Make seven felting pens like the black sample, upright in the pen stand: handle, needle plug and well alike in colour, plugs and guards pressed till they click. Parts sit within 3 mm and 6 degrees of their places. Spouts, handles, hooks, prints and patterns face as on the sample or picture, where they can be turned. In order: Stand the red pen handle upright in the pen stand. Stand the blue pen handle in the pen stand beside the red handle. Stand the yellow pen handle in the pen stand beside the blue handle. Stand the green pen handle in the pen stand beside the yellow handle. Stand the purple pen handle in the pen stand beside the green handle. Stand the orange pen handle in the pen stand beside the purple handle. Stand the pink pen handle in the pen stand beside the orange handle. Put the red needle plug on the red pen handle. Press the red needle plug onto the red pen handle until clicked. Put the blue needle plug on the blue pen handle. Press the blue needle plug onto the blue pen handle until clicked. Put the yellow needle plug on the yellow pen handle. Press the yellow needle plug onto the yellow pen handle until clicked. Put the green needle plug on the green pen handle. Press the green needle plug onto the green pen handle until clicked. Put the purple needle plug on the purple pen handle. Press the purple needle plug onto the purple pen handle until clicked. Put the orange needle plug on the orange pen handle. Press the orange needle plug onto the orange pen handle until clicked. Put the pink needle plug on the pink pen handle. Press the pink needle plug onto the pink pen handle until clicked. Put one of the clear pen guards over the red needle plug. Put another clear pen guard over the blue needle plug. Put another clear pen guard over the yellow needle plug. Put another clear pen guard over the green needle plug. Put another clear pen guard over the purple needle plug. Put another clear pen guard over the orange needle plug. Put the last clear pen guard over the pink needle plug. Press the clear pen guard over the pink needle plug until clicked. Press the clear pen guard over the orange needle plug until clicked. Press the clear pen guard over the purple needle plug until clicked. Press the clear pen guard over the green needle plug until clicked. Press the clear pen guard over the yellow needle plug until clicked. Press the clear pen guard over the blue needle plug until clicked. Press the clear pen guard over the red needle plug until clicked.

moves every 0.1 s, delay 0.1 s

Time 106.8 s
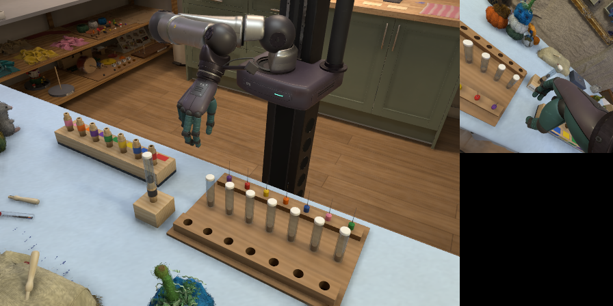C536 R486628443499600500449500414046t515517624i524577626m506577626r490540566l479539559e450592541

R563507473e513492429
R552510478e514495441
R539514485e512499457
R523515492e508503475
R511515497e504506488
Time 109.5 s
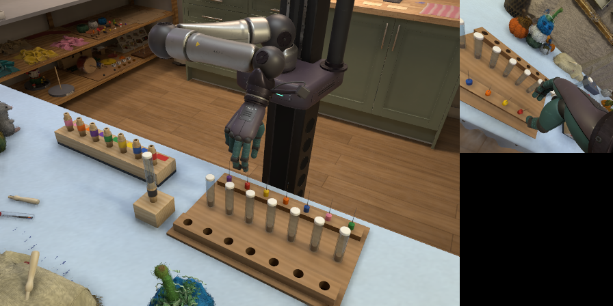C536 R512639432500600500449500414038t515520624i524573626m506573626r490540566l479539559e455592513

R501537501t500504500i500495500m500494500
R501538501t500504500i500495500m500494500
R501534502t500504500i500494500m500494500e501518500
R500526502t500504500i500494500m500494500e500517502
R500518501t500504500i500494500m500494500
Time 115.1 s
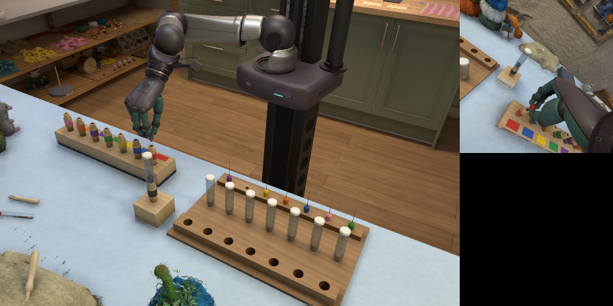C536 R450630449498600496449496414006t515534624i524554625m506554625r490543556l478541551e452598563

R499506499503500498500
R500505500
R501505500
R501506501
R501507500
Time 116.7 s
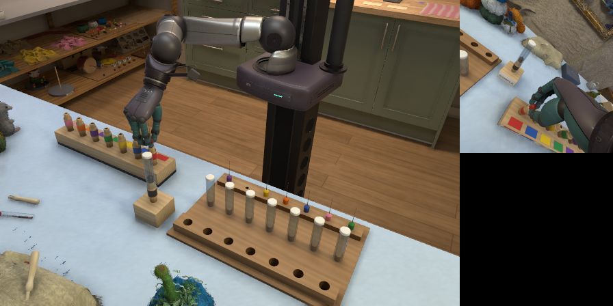C536 R449635449499600499449499414007t515532624i524555626m506554626r490543556l478541551e452600562

R502494501501500500500m500504500
R502493501t500499500i500505500m500506500r500499502l500499501
R502494501t500502500r500497503l501497503
Rr500498506l501498505
R501498501r500499504
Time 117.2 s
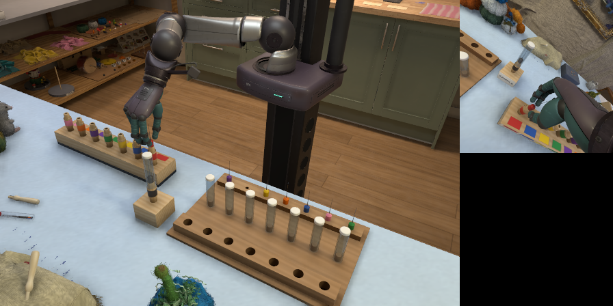C536 R449633449499600500449500414018t515530624i524562625m506562626r490540559l479539553e452598561

Rr500500503
Rr500500502l500500502
Rr500500502
Rr500500502l500500502
Rt500505500i500495500m500494500r500500503l500500503
hold
Rt500505500i500494500m500494500
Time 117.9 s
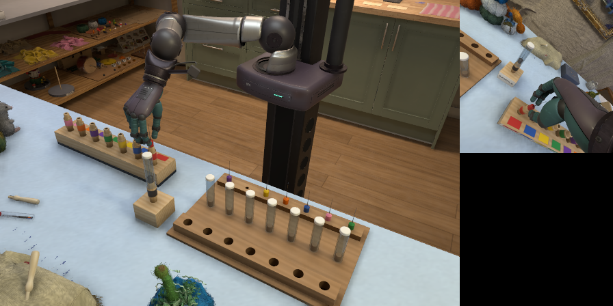C536 R449633449500600500449500414013t515533624i524560626m507560626r490540565l478539559e452598561

Rt500505500i500494500m500494500
Rt500504500i500494500m500494500
Rt500501500m500497500
Rt501507497i499497498m499497497r500500499l501500499
Rt501509497r500500497l501501498
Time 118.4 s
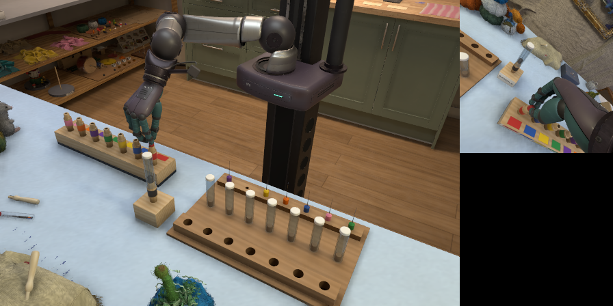C536 R449633449500600500449500414003t515535625i524553626m507553626r490540566l478539560e452598561

Rt501510497i498495498m500495498l501500497
Rr500500497
Rm500496499r500501498l500500498
R501501501
R501502500l500501499
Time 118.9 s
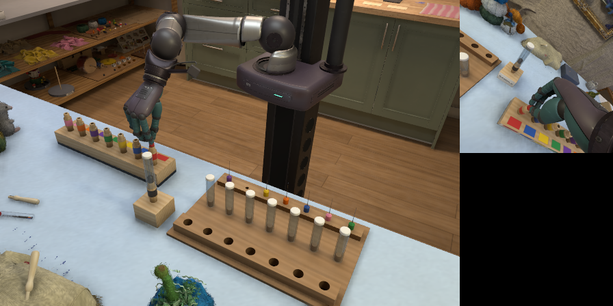C536 R449633449500600500449500414000t516539624i524554626m506551625r490541562l479539556e452598561

R501504501i499495499
R501507500
R501511501
R501515501i499495498m500499500
R501518501
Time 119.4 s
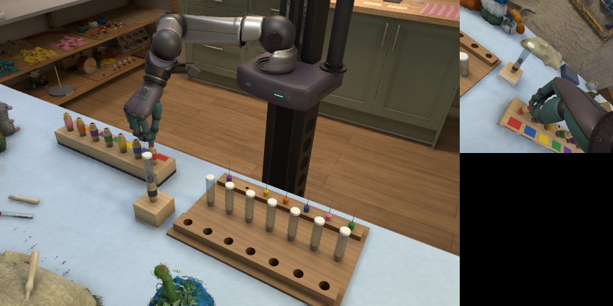C536 R449633449499600499449499414000t515539624i524554626m506549624r490541562l479540556e452598562

R501518501e501512500
Re500511500
R501515501
R501510501
R500507501
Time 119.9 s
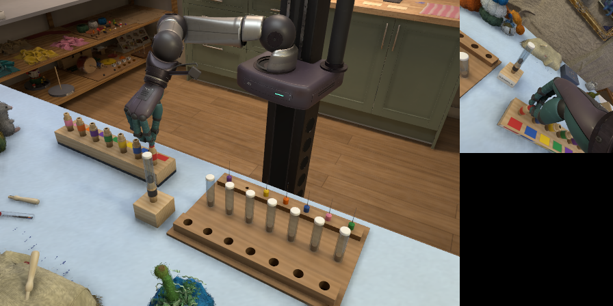C536 R450634449499600498449498414000t515538624i525554626m506548623r490541562l479540556e452599561

R500505501
R500504501
hold
hold
hold
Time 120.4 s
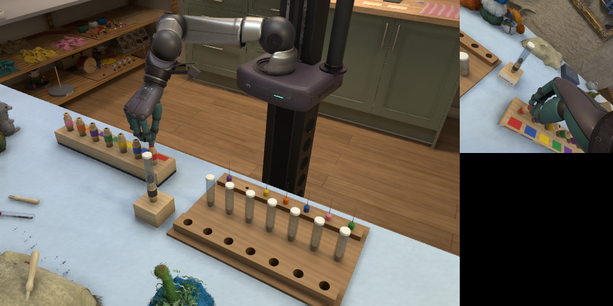C536 R449634449499600499449499414000t515539624i525554626m506549624r490541562l479540556e452598561

R501504501t500503499i499497499
Rt500499500i500499500
R501503501t500498500i500502500m500502500
Rt500496500i500505500m500505500
Rt500489500i501514500m500516501r500500501l500500501
R501501501t500474500i500523499m500530501r500500502l500500502
R501494501t500481500i500524497m500531500l500499503
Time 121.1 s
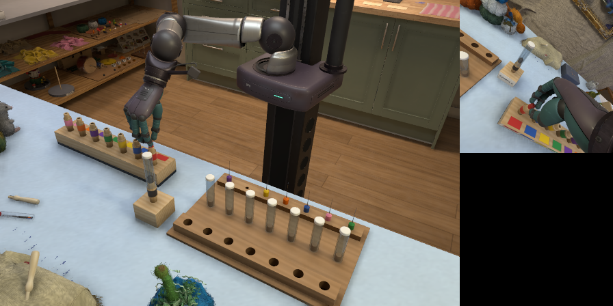C536 R449634449500600500449500414024t515526624i525567626m506564624r490541563l479540557e452599561

R502483500t500490500i498513499m500516500r500500502
R504469499i499502500m500502501r500500502
R509458497t500501500m500496501l500500501e498480490
R520456493i500497501r500499501
R533460488
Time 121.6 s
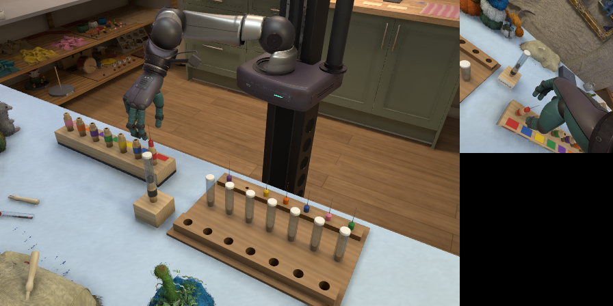C536 R452622448500600500449500414046t515516624i524578625m506577625r490541565l478539559e452592559

R547474483e497478472
R557486479e498480463
R563498476e498485458
R565504475e500484453
R565508475e502487448
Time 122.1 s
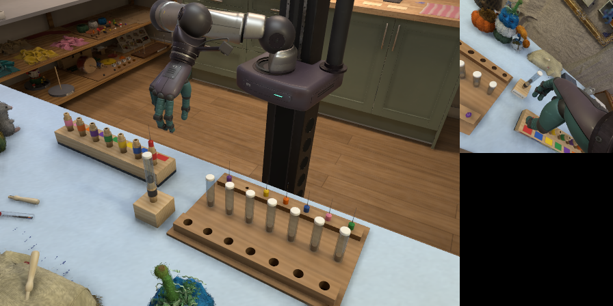C536 R474616440499600500449500414046t515516624i524577626m506577625r490540566l478539559e451583544

R565509475e504488446
R566510475e507489442
R566510476e511489440
R566510476e516490437
R566510476e520491436
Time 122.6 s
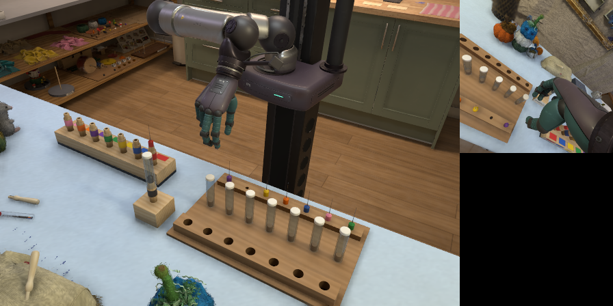C536 R498620430499600500449500414046t515516624i524577626m506577625r490540566l478539559e453579526

R565510475e524493436
R565510475e529494436
R565511476e533498437
R564512476e537500439
R563514477e540501443
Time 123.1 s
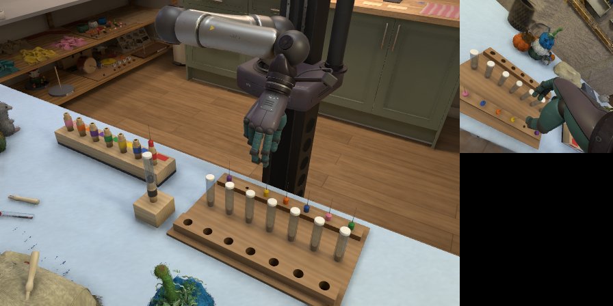C536 R525625420499600500449500414046t515516624i524577626m506577625r490540566l478539559e463576499

R559516478e541504448
R549518483
R536519488
R520518494
R509515498
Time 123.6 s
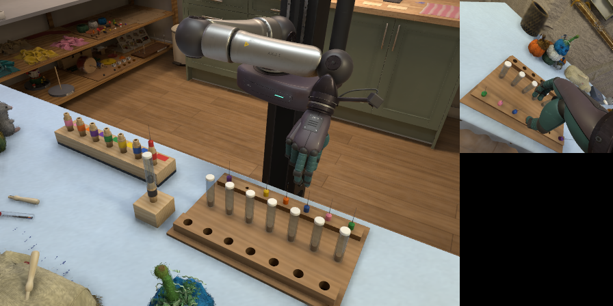C536 R546632412499600500449500414046t515516624i524577626m506577625r490540566l478539559e479578479

R502512500
R501508501
R500505502
R500502502
hold
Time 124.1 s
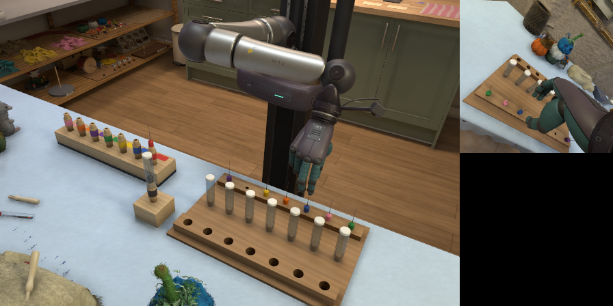C536 R547637411500600500449500414046t515516624i524577626m506577625r490540566l478539559e480579477

hold
hold
hold
R499499501
hold
hold
R499499502
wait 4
R500508501t500504501i500495500m500496501e500508498
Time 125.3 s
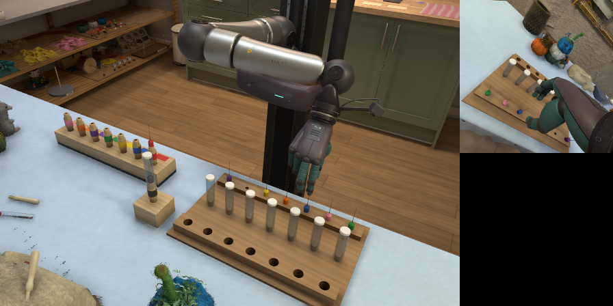C536 R547637411500600500449500414046t515516624i524577626m506577625r490540566l478539559e480579477

R500518501e498513498
R500530502t500504500i500494500m500495500e498519497
R500537502t500505500i500494500m501494500e500520496
R500538502t500505500i500494500m501494500e499520497
R500534502t500505500i500494500m500495500
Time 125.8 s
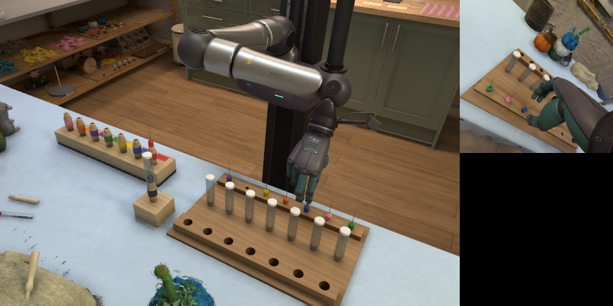C536 R547646411500600500449500414032t515522625i524569626m506570626r490540566l478539559e480584476

R500526502t500505500i500494500m500494500
R500519502t500505500i500494500m500494500
R500510501t499505500i500494500m500494500
Rt499505500i500494500m500494500
R500501501t500506500i500494500m500494500
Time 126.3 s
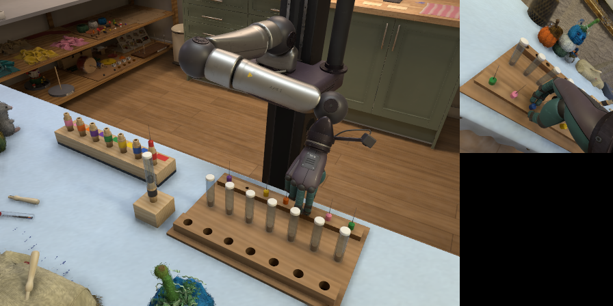C536 R547656411499600500449500414014t515530625i524559626m506560626r490540566l478539559e480590475

Rt500506500i500494500m500494500
Rt500506500i500494500m500494500
Rt500501499i499499499m500494499
R500497502t501507498i498496498m500497498
R500494502t501513495i498494497m499496496r500500498l501500498
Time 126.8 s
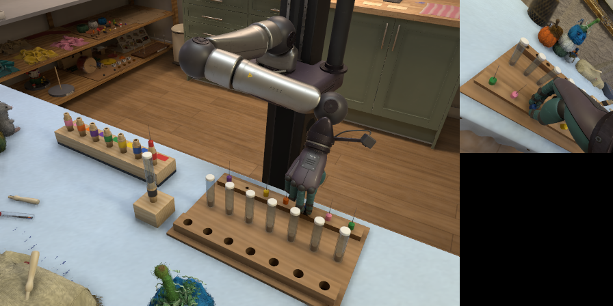C536 R547656411499600500449500414007t515533625i524555626m507554626r490540566l478539559e480590475

R500489502m499497497r500500497
R500483501t501512496l501501497
R497473502m500495498r500500497e497490504
R493463504t502510497r500500497l500500498e492486509
R482454509r500500497l500500498e485480518
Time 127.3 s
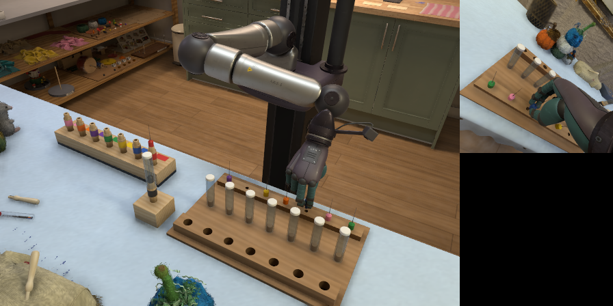C536 R546648411500600500449500414005t515535624i524555626m506555625r490540561l479540556e479586477

R472449513e477475528
R459451518r500500497l500501498e470475539
R451456522e466480547
R445464525e464486554
R442470527r499501498l500501498e465491558
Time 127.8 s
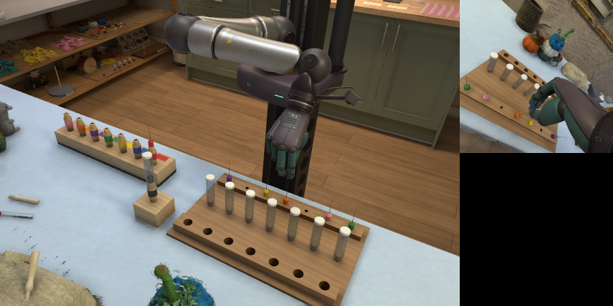C536 R530630418500600500449500414005t515535624i524555626m506555625r491540558l479541553e467577492

R439475527e467495562
R437479528499500501500e470499565
R437482528r500502499e474502566
R436484528e478506566
R436485528e482508566
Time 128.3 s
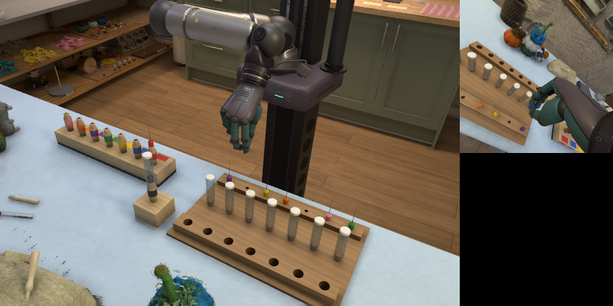C536 R504621429499600499449499414005t515535624i524555626m506555625r490542556l478542551e455576519

R436485528499500501500e487510564
R436484528e491510563
R437484528e495511559
R437484528499501501500e498512555
R437485528e500514551
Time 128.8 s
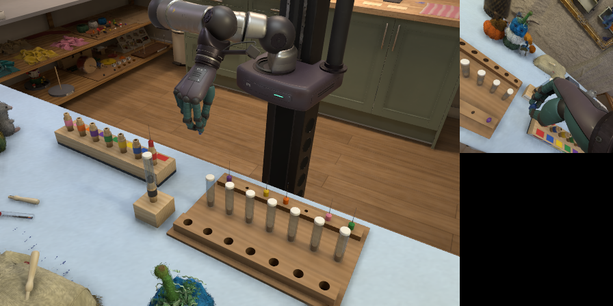C536 R480615439498600498449498414005t515535624i524555626m506555625r490542556l478542551e451580540

R436487528e502514547
R436491528499500500500e504515543
R436497528499500501500e505517539
R438505527e506519536
R445518524t501512496i498492497r500501500l500500499e505525529
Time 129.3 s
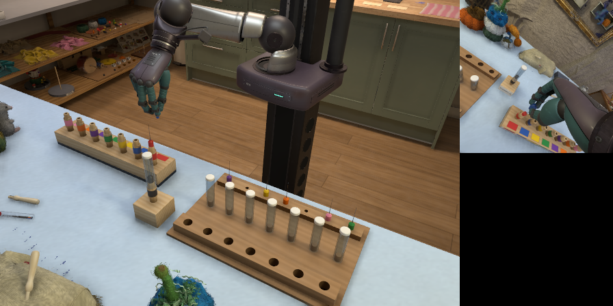C536 R451612451498600497449496414005t515535624i524555626m506555625r490542556l478542551e453587562

R455529520t501514496i498491497m499494497
R470535514
R483536508
R494529504t502514495
R499521502
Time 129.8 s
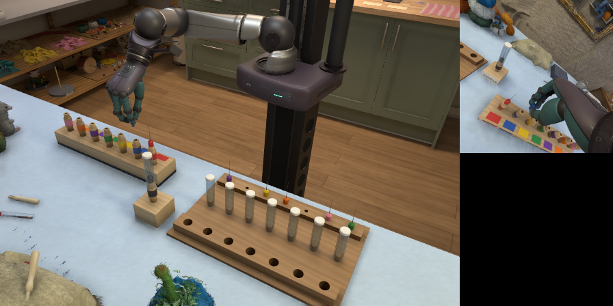C536 R438624456498600497449496414004t514536624i525554626m506555625r490543556l478542551e454595568

R501514501e501511503
R501509500e500511500
Re500506500
hold
hold
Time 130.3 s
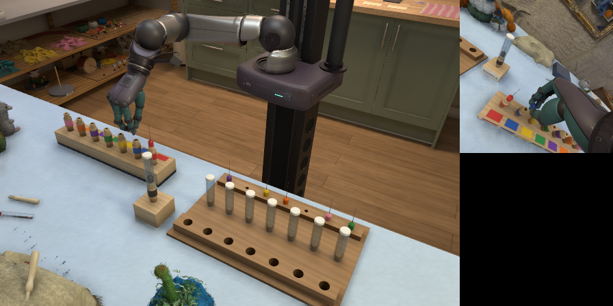C536 R437629456497600497449496414004t514536624i525554626m506555625r490543556l478542551e454600569

hold
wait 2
Rt503513496i497491496
R502499500
R503499499
hold
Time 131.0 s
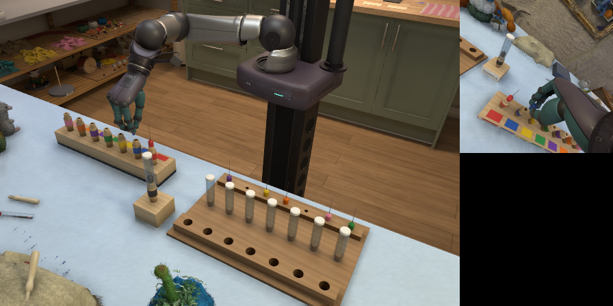C536 R438629456497600497449496414004t514536624i524554626m506555625r490543556l478542551e454599569

hold
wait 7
R502503501
R502506501
R502507501499500499500
R502506501
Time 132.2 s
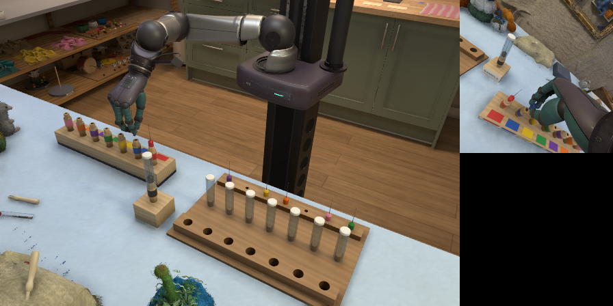C536 R438630456497600497449496414004t514536624i524554626m506555625r490543556l478542551e454600569

R501506501
R501506501
R501507500
R501507500
R501507500e500507499
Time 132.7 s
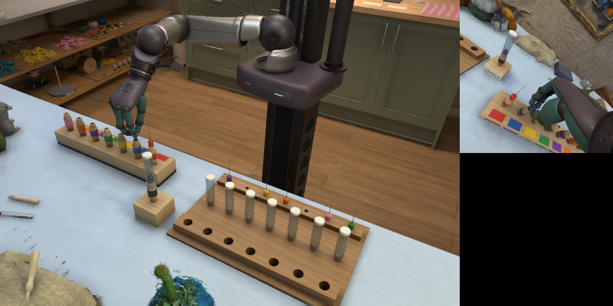C536 R438633456498600496449496414004t514536624i524554626m506555625r490543556l478542551e455601570

R501507501
hold
hold
hold
Rt504514496i497490496
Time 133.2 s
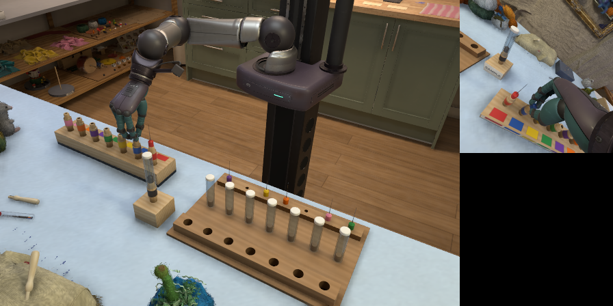C536 R438635456498600496449495414004t514536624i524554626m506555625r490543556l478542551e455603570

hold
hold
R501499500t502507498i499495498m500497499
Rt499500500i501500500m500501500
R501498500t500498500i500502500m500502500
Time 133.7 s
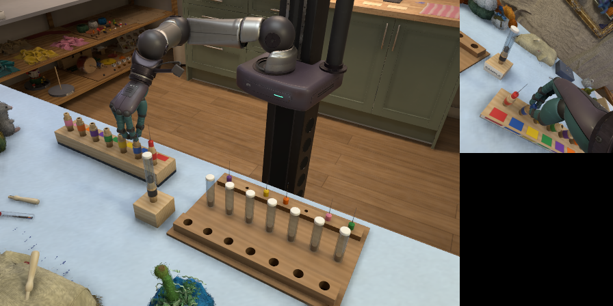C536 R438635456498600496449495414005t514535624i524555626m506555625r490543556l478542551e455603570

R501498500501500500500t500496500i500504500m500504500
R501496500502500499500t500495500i500508500m500507500r500499502l500499501
R501494500504500498500i500508499m500507500r500500504l501498505
R501493500t501499500i500504500m501504500r500499504l501499504
R501494500t501501500r500498506l501498504
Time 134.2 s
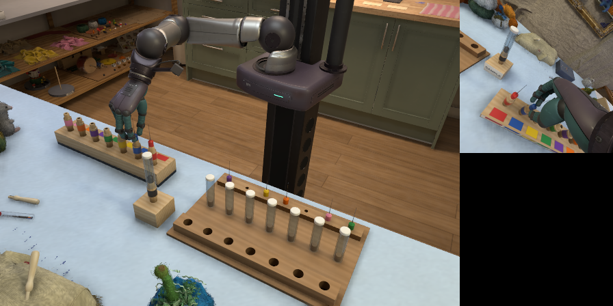C536 R438634456500600498449498414019t514529625i524563625m506563625r490543559l478540553e454601568

R500496500501500500500i500499500r500498505l500499504
Rr500499504l500499504
hold
R501499501r500500502
hold
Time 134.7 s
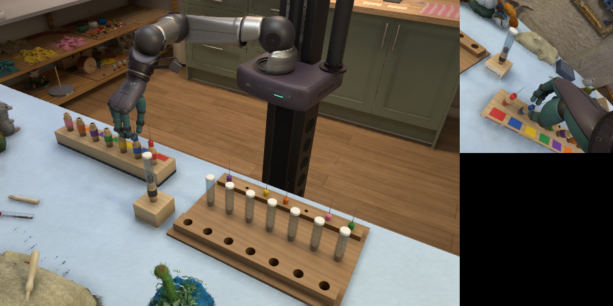C536 R438633456500600500449500414017t515531625i524563625m507563625r490541566l478539559e454600568

Rl501500501
hold
Rt500506500i500495500m500495500
hold
Rt500506500i500495500m500495500
Rt500505500i500495500m500495500
Rt500505500i500495500m500495500
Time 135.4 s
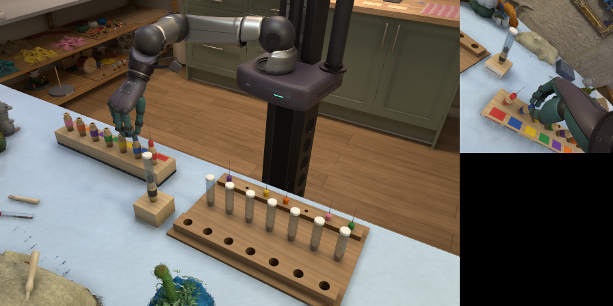C536 R438633456500600500449500414005t515537625i524557626m507557625r490541566l479539560e454600568

Rt500501500m500495500
Rt500505498i499498499m500499499
Rt501510496i499497498m499497498r500500498l500501498
Ri499498499m499498498r500500497
Ri499496499m500495498l500500497
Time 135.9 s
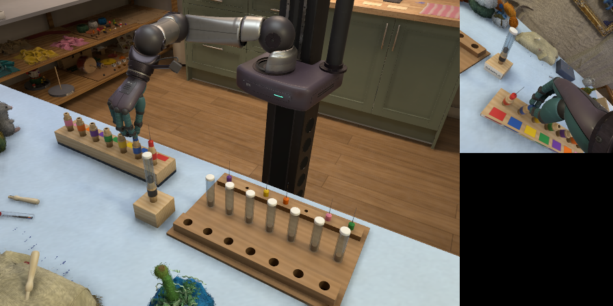C536 R438633456500600500449500414001t515539624i524555625m506555625r490541565l479539559e454600568

Rt501507498r500500497l500500498
Ri499494498l500500498
R502501500r500501498l500501498
R502503500
R502505500
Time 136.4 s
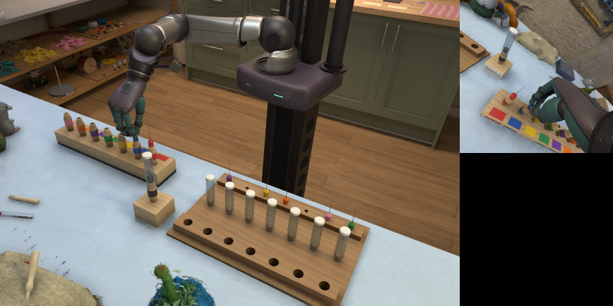C536 R438633456500600500449500414000t515540624i524555625m507554625r490541561l479540555e454600568

R501509501t500507498
R501513501i499496499
R501516501e501511501
R501518501t500508498m499497499
R501518500l500500501
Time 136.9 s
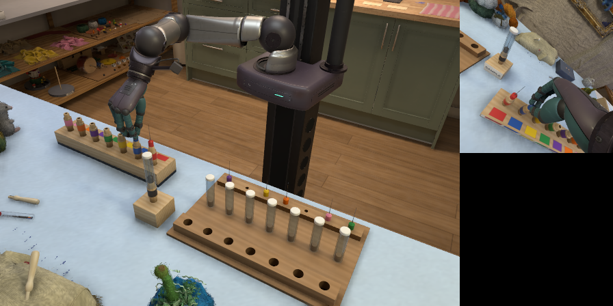C536 R438634456499600499449498414000t515539624i524555626m506554625r490541561l479540555e454601568

R501517500t501508498
R501512500
R501508501
R500506500
R500504500
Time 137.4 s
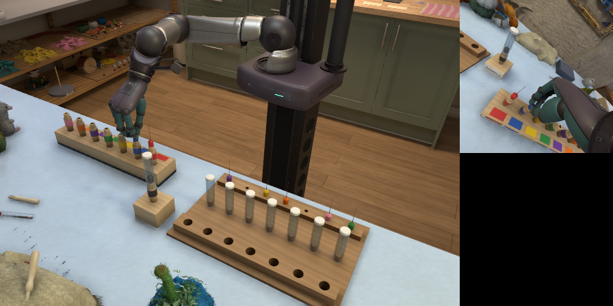C536 R438634456499600499449499414000t514540624i524555626m506554625r490541561l478540556e454600568

hold
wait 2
R501504501t501504498i499498499m500500499r500499501
Rt501493500i500507500m501509500r500500502l500500501
R501503501t501481500i500517500m501517500l501499503
Rt501477501i501517500m500518501r500500502
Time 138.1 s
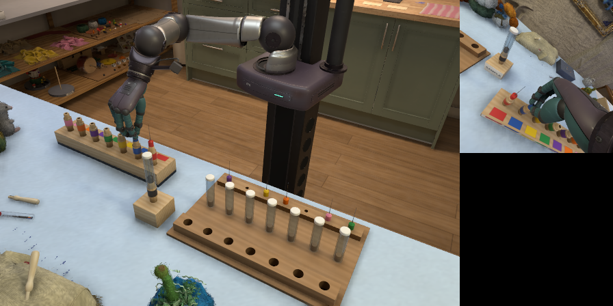C536 R438634456500600500449500414005t515538624i524558625m506558625r490541562l478540556e454600568

Rt500482500i499516499m500515500r499500502l500499503
R501497500i499508500m500508500
R501491500t500497500r500500502l500500501
R501483500e499493498
R503470500r500499501e498487495
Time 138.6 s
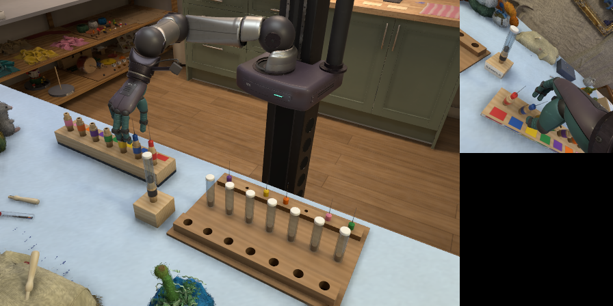C536 R438633456500600500449500414046t515516624i524577626m506577625r490541565l478539560e454599568

R507460499
R517456495
R530460490e497473486
R546470484e496477479
R557481480e495482473
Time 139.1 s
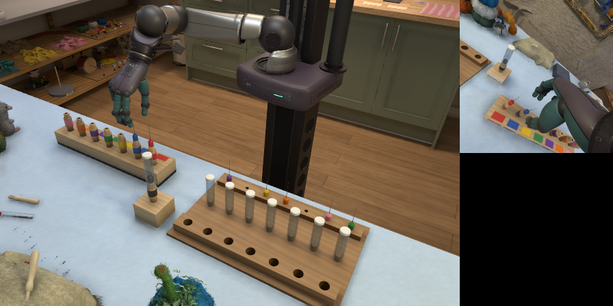C536 R442619455500600500449500414046t515516624i524577626m506577625r490540566l479539560e453591565

R564492477e495482469
R566500476e495484465
R566507477e496486461
R566510477e497488457
R566512477e499489451
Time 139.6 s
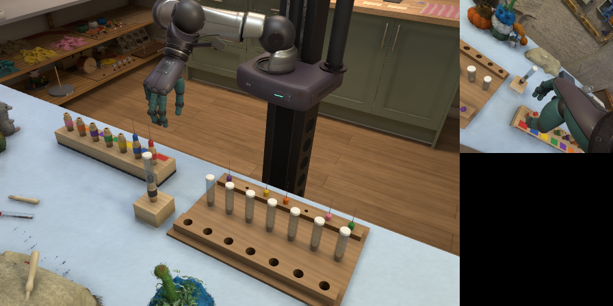C536 R470616444500600500449500414046t515516624i524577626m506577625r490540566l479539560e451583549

R565513477e501489448
R565514477e504489444
R565515478e507490441
R565516478e511492437
R564517478e515495435
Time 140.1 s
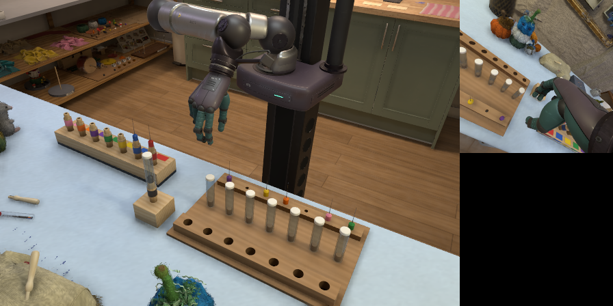C536 R496622435500600500449500414046t515516624i524577626m506577625r490540566l479539560e453579526

R563518478e519497435
R559520480e522498439
R548521484e520502450
R535521489e516505463
R520519494e509508478
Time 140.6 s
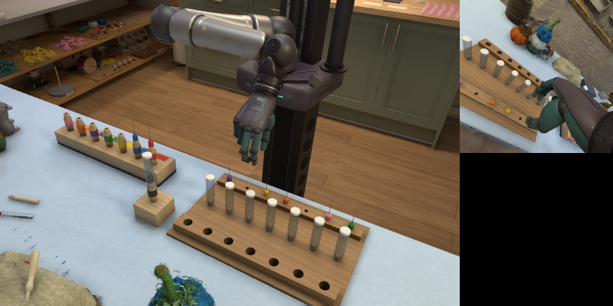C536 R518629427500600500449500414046t515516624i524577626m506577625r490540566l479539560e460578505

R510516498
R503512500
R501508501
R500505501
hold
